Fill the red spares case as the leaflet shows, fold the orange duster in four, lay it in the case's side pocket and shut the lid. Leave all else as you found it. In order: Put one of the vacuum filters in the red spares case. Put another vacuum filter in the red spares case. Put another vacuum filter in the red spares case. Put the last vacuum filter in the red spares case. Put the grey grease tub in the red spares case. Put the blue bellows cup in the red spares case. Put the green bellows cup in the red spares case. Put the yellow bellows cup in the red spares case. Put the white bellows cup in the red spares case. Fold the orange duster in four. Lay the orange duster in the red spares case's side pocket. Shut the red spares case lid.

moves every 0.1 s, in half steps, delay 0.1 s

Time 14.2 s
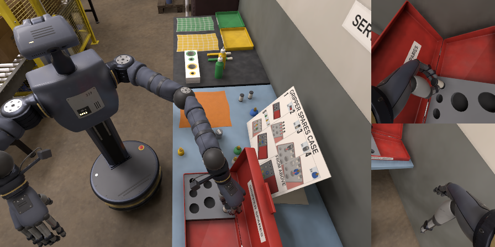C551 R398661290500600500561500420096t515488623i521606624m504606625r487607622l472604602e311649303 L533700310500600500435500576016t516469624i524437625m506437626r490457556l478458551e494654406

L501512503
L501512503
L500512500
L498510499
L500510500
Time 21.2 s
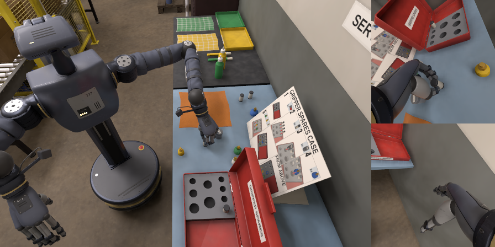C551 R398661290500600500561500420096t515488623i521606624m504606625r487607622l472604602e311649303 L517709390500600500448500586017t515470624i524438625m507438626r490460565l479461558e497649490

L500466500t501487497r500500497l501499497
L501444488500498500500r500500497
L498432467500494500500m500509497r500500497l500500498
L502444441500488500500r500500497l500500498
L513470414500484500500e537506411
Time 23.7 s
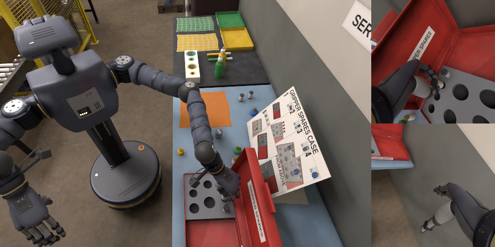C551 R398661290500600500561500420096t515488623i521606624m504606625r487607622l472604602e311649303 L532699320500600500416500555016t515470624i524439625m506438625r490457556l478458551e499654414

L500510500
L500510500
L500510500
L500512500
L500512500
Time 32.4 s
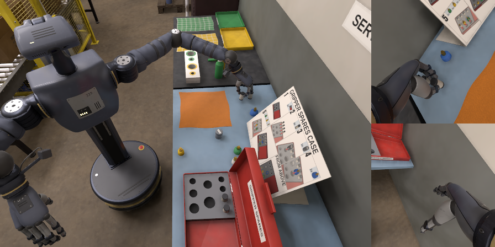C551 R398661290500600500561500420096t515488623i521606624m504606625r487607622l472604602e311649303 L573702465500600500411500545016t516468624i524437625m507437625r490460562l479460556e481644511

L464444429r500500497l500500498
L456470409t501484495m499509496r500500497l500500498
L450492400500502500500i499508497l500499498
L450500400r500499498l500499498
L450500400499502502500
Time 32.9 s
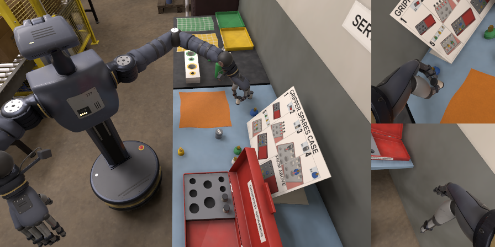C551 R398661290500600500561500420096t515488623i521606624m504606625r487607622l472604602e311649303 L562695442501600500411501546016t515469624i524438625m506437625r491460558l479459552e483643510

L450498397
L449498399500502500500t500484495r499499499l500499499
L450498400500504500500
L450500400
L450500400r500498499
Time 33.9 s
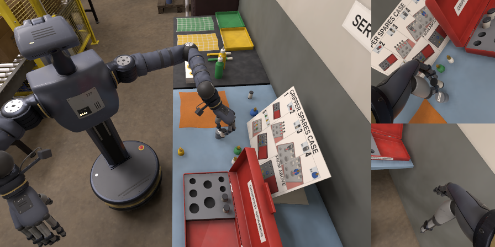C551 R398661290500600500561500420096t515488623i521606624m504606625r487607622l472604602e311649303 L536694388500600500413500549016t515469624i524438625m506437625r490457556l478458551e502649480

L450500400
L454498398500502500500
L458498395
L466498394500502500500
L476498391
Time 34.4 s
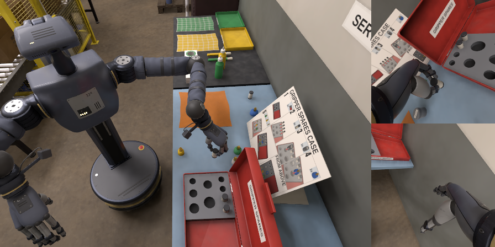C551 R398661290500600500561500420096t515488623i521606624m504606625r487607622l472604602e311649303 L524694360500600500413500550016t515469624i524438625m506437625r490457556l478458551e508652453

L496498393498502499500
L521498396498502499500e488498402
L539504408e484494414
L541512426500502500500
L534520451
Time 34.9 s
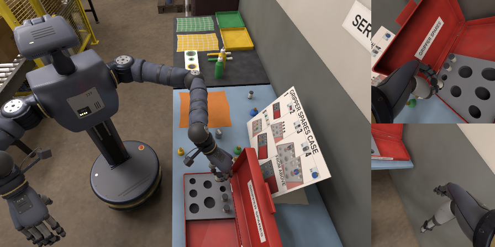C551 R398661290500600500561500420096t515488623i521606624m504606625r487607622l472604602e311649303 L529695334499600500414499551016t515469624i524438625m506437625r490457556l478458551e504652428

L520526475
L509524494
hold
L502502501498500499500
hold
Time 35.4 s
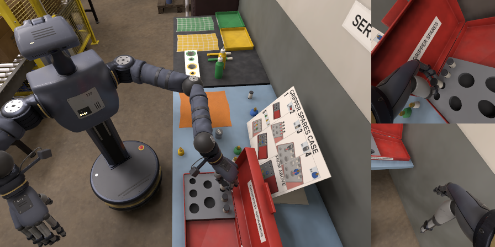C551 R398661290500600500561500420096t515488623i521606624m504606625r487607622l472604602e311649303 L532699331500600500414500551016t515469624i524438625m506437625r490457556l478458551e503654425

hold
L499502502
L500506500
L500510500
L500512500
L500512500
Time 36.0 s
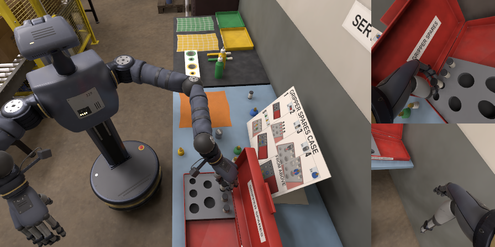C551 R398661290500600500561500420096t515488623i521606624m504606625r487607622l472604602e311649303 L532700331500600500414500552016t515469624i524438625m506437625r490457556l478458551e503655425

L500510500
L500510500
L500510500
L500510500
L498510499
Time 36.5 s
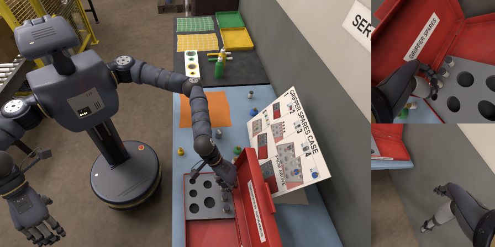C551 R398661290500600500561500420096t515488623i521606624m504606625r487607622l472604602e311649303 L532703331500600500414500551016t515469624i524438625m506437625r490457556l478458551e503656425

L499510502
L499510502
L500508500
hold
L500500500
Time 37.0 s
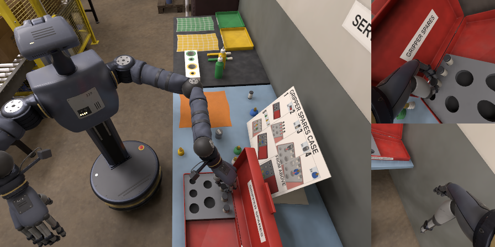C551 R398661290500600500561500420096t515488623i521606624m504606625r487607622l472604602e311649303 L532706331500600500414500551016t515469624i524438625m506437625r490457556l478458551e503657424

hold
hold
Lt500492498i499504499m500504499
Lt499500500i500501500m500501500
Lt500501500i500498500m500499500
Lt500502500i500497500m500497500
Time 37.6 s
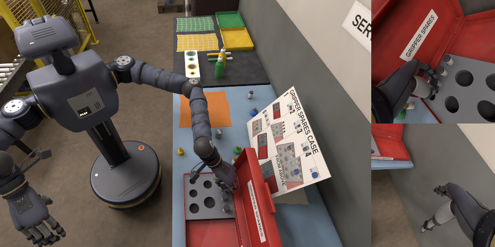C551 R398661290500600500561500420096t515488623i521606624m504606625r487607622l472604602e311649303 L532706331500600500414500551019t514471624i524437625m506437626r490457556l478458551e503657425

Lt500503500i500496500m500496500
Lt500508500i500492500m500492500r500501502l500501501
Lr500504503l500500503
Lt501505500r500501505l500501503
Lr500501503l501502506
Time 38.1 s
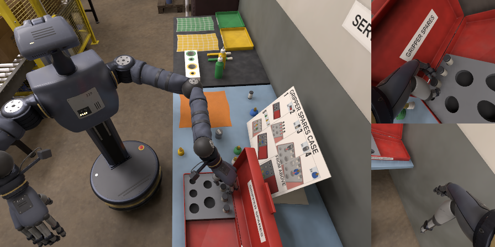C551 R398661290500600500561500420096t515488623i521606624m504606625r487607622l472604602e311649303 L532706331500600500414500551035t514478624i524428625m506428626r490460559l478459554e503657425

Lr500499505
L500488500
L500466500r500499503l500500502
L492442512i500499500r500500502
L479428530e512466528
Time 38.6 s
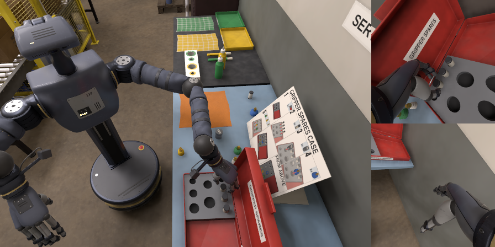C551 R398661290500600500561500420096t515488623i521606624m504606625r487607622l472604602e311649303 L531699331500600500414500552036t515479624i524428625m506428626r490459565l478461559e503655425

L467440555500498500500r500501501e517472553
L457472580500496500500r500501501e518488576
L464500597502496501500e517498592
L488508606502496501500
L511508607502494501500
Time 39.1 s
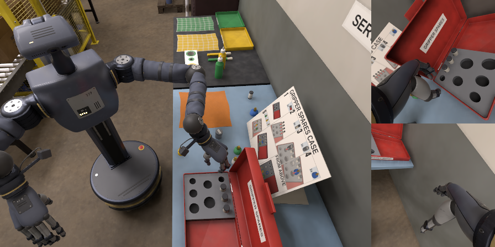C551 R398661290500600500561500420096t515488623i521606624m504606625r487607622l472604602e311649303 L524692352501600499413501549037t515479624i524427625m506428626r490460566l478461559e507651446

L529508605
L541508602501496503500
L548508599502496501500
L552506597500496500500
L554506594500496500500
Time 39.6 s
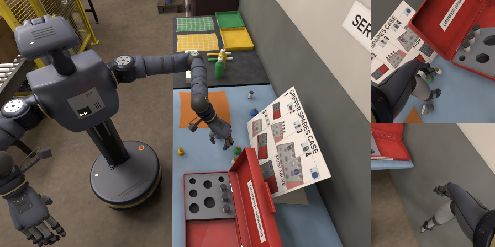C551 R398661290500600500561500420096t515488623i521606624m504606625r487607622l472604602e311649303 L534694379500600500411500545037t515479624i524427625m506428626r490460566l478461559e505651472

L554506594502494501500
L556506595
L556506595500496500500
L556506595500496500500
L554506594500494500500
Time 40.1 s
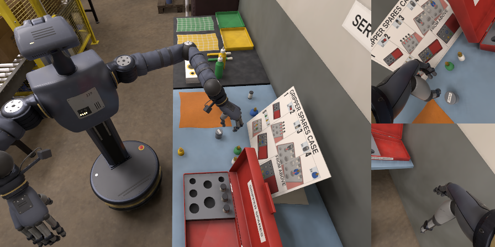C551 R398661290500600500561500420096t515488623i521606624m504606625r487607622l472604602e311649303 L549696405500600500409500542037t515479624i524427625m506428626r490460566l478461559e497648491

L555504592
L555506592500496500500
L556506595500496500500
L556506595500494500500
L556506595
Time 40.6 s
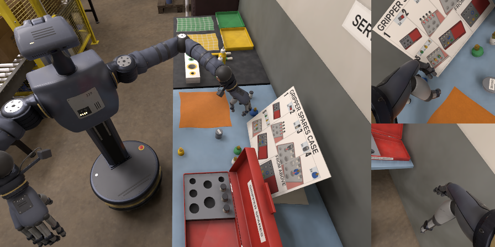C551 R398661290500600500561500420096t515488623i521606624m504606625r487607622l472604602e311649303 L564697430500600500407500538037t515479624i524427625m506428626r490460566l478461559e490645502

L555506592500496500500e485498521
L554506594501494498500e489500516
L556504595e492502512
L556504595500496500500
L553506588500496500500
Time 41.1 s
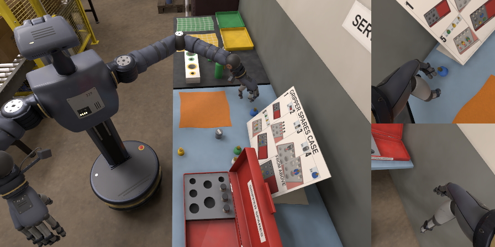C551 R398661290500600500561500420096t515488623i521606624m504606625r487607622l472604602e311649303 L578699455500600500406500534037t515479624i524427625m506428626r490460566l478461559e487645505

L549506580501496498500
L541504567501496498500
L530502552
L519502533500498500500
L508500513
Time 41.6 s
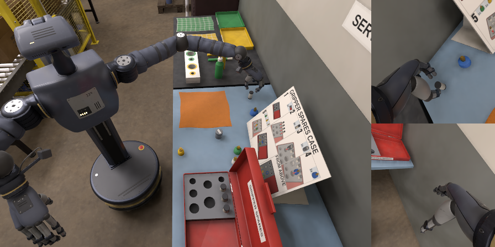C551 R398661290500600500561500420096t515488623i521606624m504606625r487607622l472604602e311649303 L588700471500600500405500532037t515479624i524427625m506428626r490460566l478461559e489646502

L501500503
hold
hold
L500512500t500497499m500502499
L500526500t500492499i499503500m500504499r500500498l500500499
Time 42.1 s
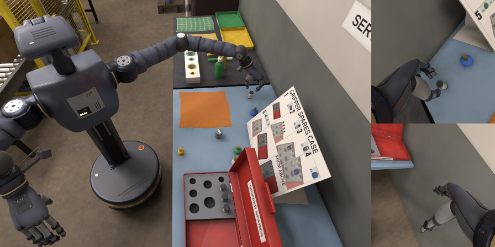C551 R398661290500600500561500420096t515488623i521606624m504606625r487607622l472604602e311649303 L588701472500600500405500531036t515478624i524427625m506428625r490460566l478461559e489646502

L500532500t500498500i499500500m500501500r499500500l501500500
L500530500t500495500i499503500m500503500r500500499l501500499
L500526500t500504500i501500500m500498500r500500501l500500501
L500518500i501500500
L499510502
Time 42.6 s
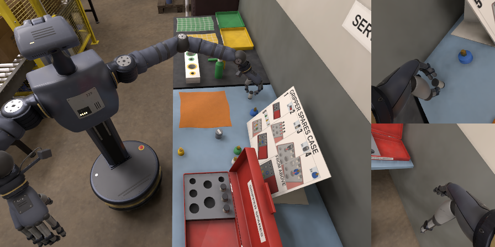C551 R398661290500600500561500420096t515488623i521606624m504606625r487607622l472604602e311649303 L588708472500600500405500532032t515476624i524429625m506429625r490460566l479461559e490646501

hold
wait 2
Lt500496500i500504500m500504500
hold
Li500504500m500504500
Lt500497500i500504500m500504500
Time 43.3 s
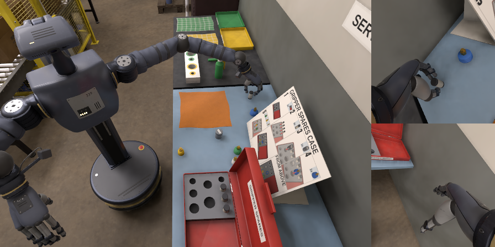C551 R398661290500600500561500420096t515488623i521606624m504606625r487607622l472604602e311649303 L588708472500600500405500531028t515475624i524432625m506432625r490460566l478461560e490646501

Li500504500m500504500
Lt500497500i500504500m500504500
Lt500497500i500505500m500504500
Li500505500m500504500
Lt500502500i499500500m500504500
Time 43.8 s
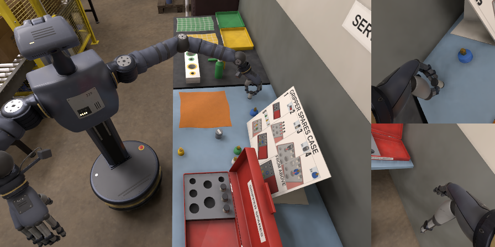C551 R398661290500600500561500420096t515488623i521606624m504606625r487607622l472604602e311649303 L588708472500600500405500531019t515472624i524438625m506437625r490460566l478461560e490646501

Lt500496499i499501499m500501499
Lt501488497i499504498m500502498r500500498l501500498
Lt501487497i499506498m500503498r500500497
L499486497r500500497l501500497
L498464496m500505499r500500497
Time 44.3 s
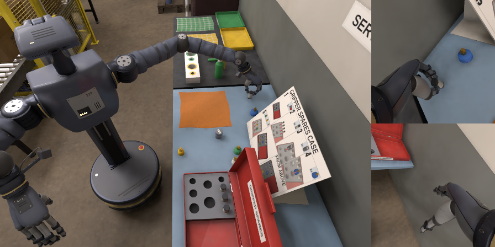C551 R398661290500600500561500420096t515488623i521606624m504606625r487607622l472604602e311649303 L588708472500600500405500531017t515470624i524438625m506438625r490460564l479461558e490646501

L489444480i499507498m500505498r500500497l501500498
L475432456500498500500t501489497r500500497l500500498
L461442429500496500500r500500497l500500498
L454466412500494500500t501487496i499507498m500505498l500500498
L449488401500492500500t502485496i499508498m500506498r500499497l500499498
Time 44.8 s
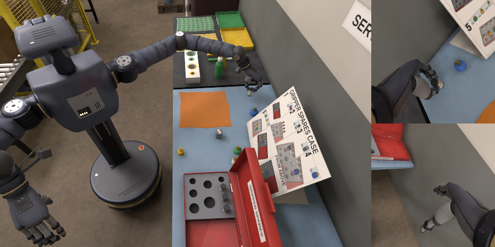C551 R398661290500600500561500420096t515488623i521606624m504606625r487607622l472604602e311649303 L582694461500600500404500529017t515470624i524439625m506439625r490460559l479461554e488644504

L449496399500492500500l500499498
L447496400500492500500i498509497m500507497l500499498
L447494400499492502500t501485496r500499499
L446494399499494502500
L446494399500494500500
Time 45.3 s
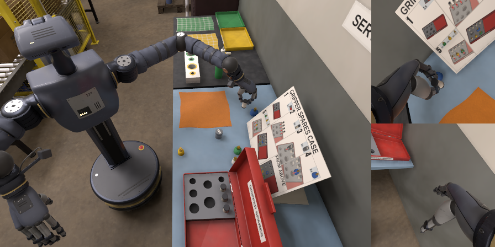C551 R398661290500600500561500420096t515488623i521606624m504606625r487607622l472604602e311649303 L568693434500600500402500522016t515470624i524439625m506439625r490459557l478459551e492645500

L447496400500492500500t502484495r499499499l500499499
L447496400499492502500
L447496400501494503500e536510437
L447494400502494501500e536506430
L446492399500492500500e534506423
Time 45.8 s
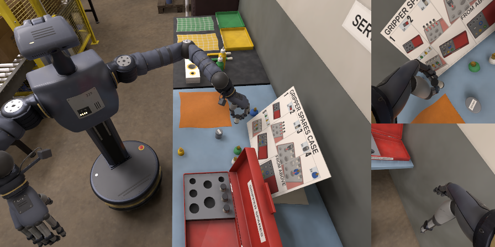C551 R398660290500600500561500420096t515488623i521606624m504606625r487607622l472604602e311649303 L554691407500600500401500516016t515470624i524439625m506439625r490458556l478458551e500648484

L445494401500492500500e530508418
L447494400500494500500e526510413
L447496400500494500500e522508406
L447496400500492500500e517504402
L447494400500492500500
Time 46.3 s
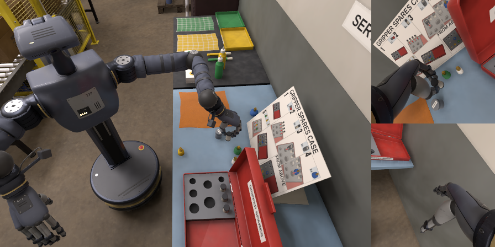C551 R398661290500600500561500420096t515488623i521606624m504606625r487607622l472604602e311649303 L540690380500600500400500509016t515470624i524439625m506439625r490458556l478458551e507650460

L450494400500492500500
L454494398500494500500
L468494395500494500500
L486496393500492500500e479490386
L501512411
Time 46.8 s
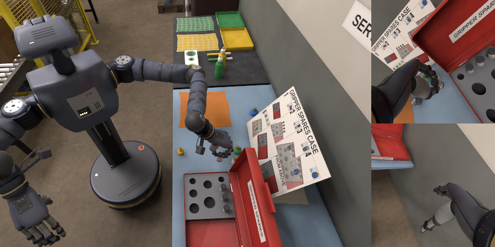C551 R398661290500600500561500420096t515488623i521606624m504606625r487607622l472604602e311649303 L530689353500600500400500502016t515470624i524439625m506439625r490458556l478458551e505650431

L511536439
L513550470498498499500
L510544492498498499500
L503530499
hold
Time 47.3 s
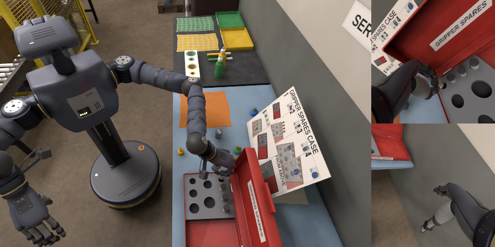C551 R398661290500600500561500420096t515488623i521606624m504606625r487607622l472604602e311649303 L532698341500600500400500499016t515470624i524439625m506439625r490458556l478458551e502654422

L499502502
hold
hold
hold
L500500500
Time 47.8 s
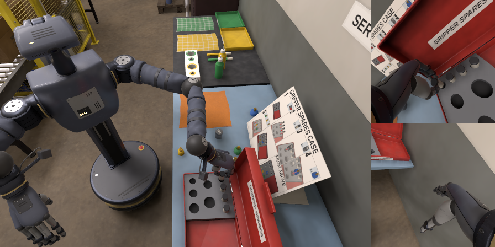C551 R398661290500600500561500420096t515488623i521606624m504606625r487607622l472604602e311649303 L532699341500600500400500499016t515470624i524439625m506439625r490458556l478458551e502654422

L498504499
L499508497
L499510497
L500510500
L500512500
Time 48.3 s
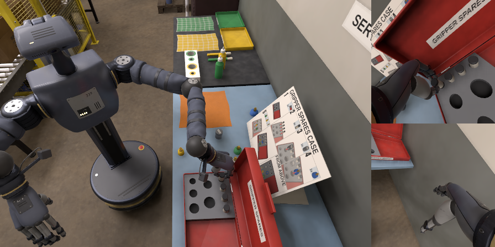C551 R398661290500600500561500420096t515488623i521606624m504606625r487607622l472604602e311649303 L531701341500600500400500500016t515470624i524439625m506439625r490458556l478458551e502655422

L500512500
L500510500
L499514502
L499518502
L500522500
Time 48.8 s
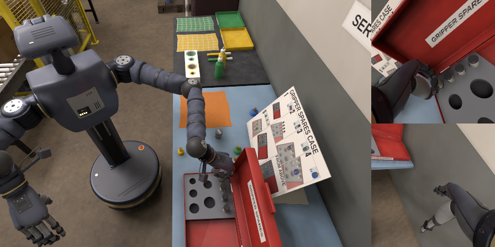C551 R398661290500600500561500420096t515488623i521606624m504606625r487607622l472604602e311649303 L532702341501600499400501499016t515469624i524439625m506439624r490458556l478458551e502656422

L501500498t503485495m499507498r500499500
hold
L498488499
hold
hold
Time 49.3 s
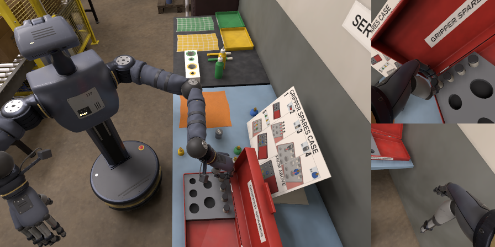C551 R398661290500600500561500420096t515488623i521606624m504606625r487607622l472604602e311649303 L532702341500600500400500499016t516470624i524438625m505439625r490457556l478458551e502656422

hold
L498498499
L497494501
L499490502
L500488500
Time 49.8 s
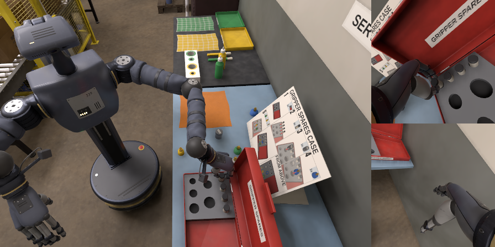C551 R398661290500600500561500420096t515488623i521606624m504606625r487607622l472604602e311649303 L531701341500600500400500500016t516470624i524438625m505439625r490457556l478458551e502656422

L503492502
L505500503
L504506505t501485495
L501508503
L500510500
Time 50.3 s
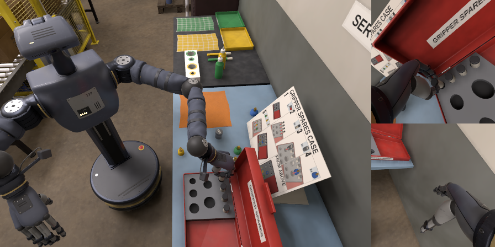C551 R398661290500600500561500420096t515488623i521606624m504606625r487607622l472604602e311649303 L532701342500600500400500499016t516470624i524438625m505439625r490457556l478458551e502656423

L500510500
L500510500
L500510500
L500510500
L500510500t500485496m500505498
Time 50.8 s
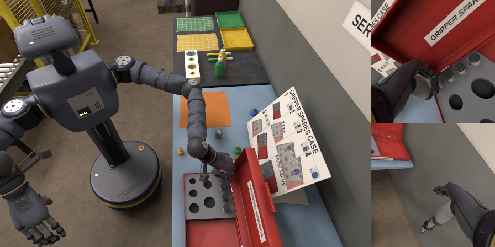C551 R398661290500600500561500420096t515488623i521606624m504606625r487607622l472604602e311649303 L532704341500600500400500500016t516470624i524438625m505439625r490457556l478458551e502657423

L500510500
L499510502
L499508502
L500504500
hold
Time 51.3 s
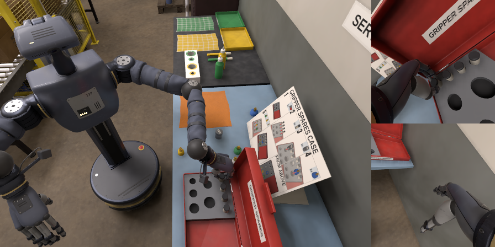C551 R398661290500600500561500420096t515488623i521606624m504606625r487607622l472604602e311649303 L532706341500600500400500499016t515470624i524439625m505439625r490457556l478458551e502658423

hold
Lt501492498i499505499m500503499
Lt501500500i500500501m500501500
Lt500501500i500498500m500499500
Lt500502500i500497500m500497500
Lt500503500i500496499m500496500
Lt500508500i500492500m500490500r500501502l500501501
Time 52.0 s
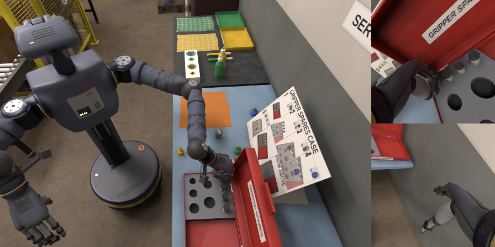C551 R398661290500600500561500420096t515488623i521606624m504606625r487607622l472604602e311649303 L532706341500600500400500499022t515473624i524435625m505436625r490457556l478458551e502658423

Lt500513500i500486500m500485500r500503503l501502505
Lr500502506l500501504
Li500493500m501493500r500501504l501502504
Ll501501504
Lr500500502l501501504
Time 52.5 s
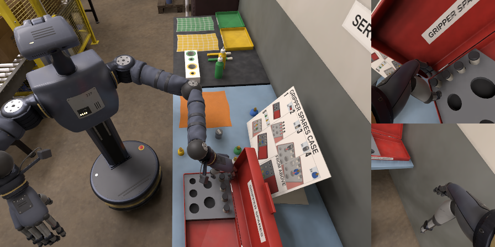C551 R398661290500600500561500420096t515488623i521606624m504606625r487607622l472604602e311649303 L532706341500600500400500499049t515486624i524421625m506421625r490460562l479461557e502658423

Lr500500502
L500486500r500500502
L500464500r500500502
L489444509500502500500r500500502
L468432524500508500500e513466526
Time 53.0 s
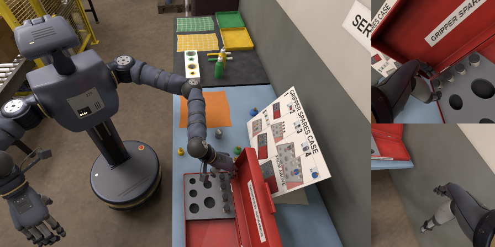C551 R398661290500600500561500420096t515488623i521606624m504606625r487607622l472604602e311649303 L531699342500600500400500500050t515486624i524421625m506421625r490460565l479461559e503656423

L457446548500516500500r500500501
L456480574500522500500
L471508594502526501500
L496518604502530501500
L515518608501530503500
